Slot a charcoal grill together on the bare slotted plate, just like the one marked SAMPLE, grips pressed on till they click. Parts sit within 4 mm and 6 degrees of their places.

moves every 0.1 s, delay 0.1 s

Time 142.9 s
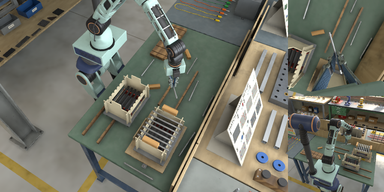C555 R536759457506599508597492524006e481643506

R460480506502482498500
R461480506502482498500
R461479506501482498500
R460480506501482497500
R460482507501482497500
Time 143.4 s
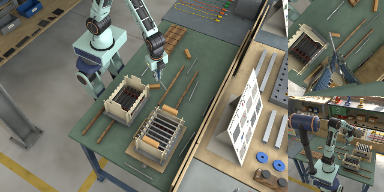C555 R515748461509599513582486555006e462633511

R461486506501482497500
R461492506501482497500
R461500506501482497500
R464515506500483497500
R468529505500485497500
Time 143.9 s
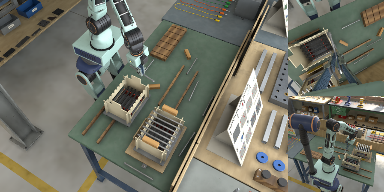C555 R494747464511598516559480579006e449630516

R477541504500489498500
R486545502500493499500
R494537501
R498525500
R500511500
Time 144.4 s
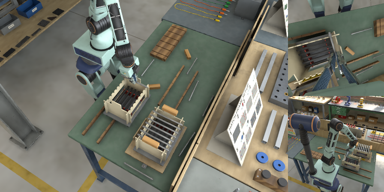C555 R487767465511598518549479585006e456633506

R500503500
hold
hold
R500505500500500501500
R500510501
R500513501
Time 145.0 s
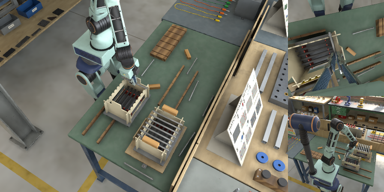C555 R486769465510598518549479585006e458634505

R500512500500500500510
R500507500500500500507
hold
hold
R499499499
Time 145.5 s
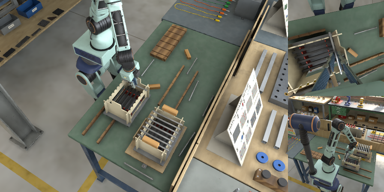C555 R487773465510598518549479585014e460635502

R499491498
R498480496
R497466494
R497454492
R499446493500498500500
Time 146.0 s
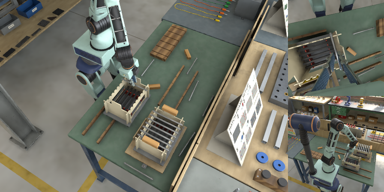C555 R486762463510598518549479585014e453631510

R505446497499495500500
R517457506498490499500
R529470515498485499518
R537488522497482499500
R540504526497481499500
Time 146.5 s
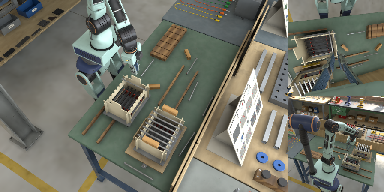C555 R494740466509598516533482593018e446629520

R541516529497481498500
R542522530497481498500
R541524530497481498500
R541525530497481498500
R541524529497482498500
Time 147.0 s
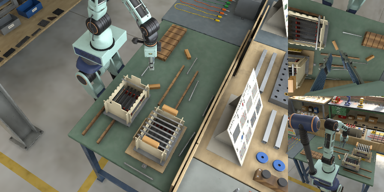C555 R516749482505599512498488599032e456631518

R542524530497482498500
R541524529497482498500
R541525530497481499500
R541525530497481499500
R542525530497481499500
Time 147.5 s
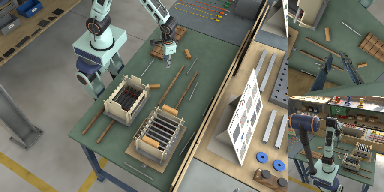C555 R538763498503600508464494593032e475637515

R541524529497482499500e538518506
R541524529497482499500
R541524529498481499500
R541524529498481499500
R542524529498481499500
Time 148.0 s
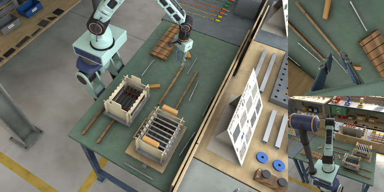C555 R560776514501600504434498575032e495649519

R541525530497482500500
R538527527497483500500
R534528525498485500500
R522526515499491499500
R509522506500496499500
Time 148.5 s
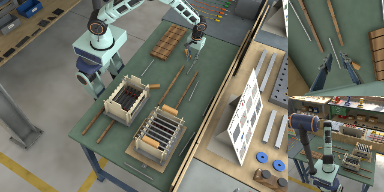C555 R580790529499600500414499552032e512667525

R502512500
hold
R500499499500500499500
hold
R500501500
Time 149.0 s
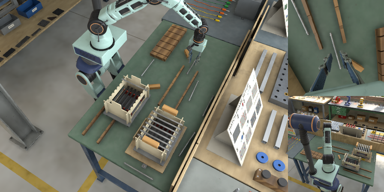C555 R581794530500600500413500550032e513669524

R500509501
R500516501500499499500
R500517501
R500515500
R500509500
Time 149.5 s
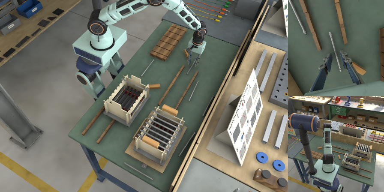C555 R581801530500600500413500549032e516673525

hold
R500500500
R500500500500500500468
hold
R500500500
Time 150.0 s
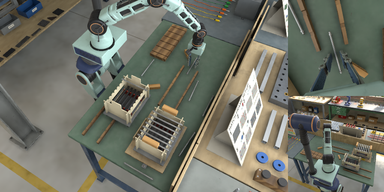C555 R581802530501600500413500549025e516673525

hold
hold
hold
R500498500
R500491500
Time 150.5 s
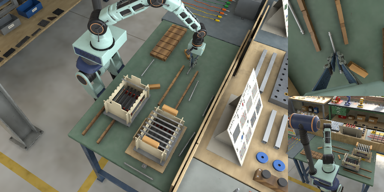C555 R581802530500600500413500549007e516673525

R499481500
R497466498500501500500
R494454495500503500500
R489451490500505501500
R483452485499507501500
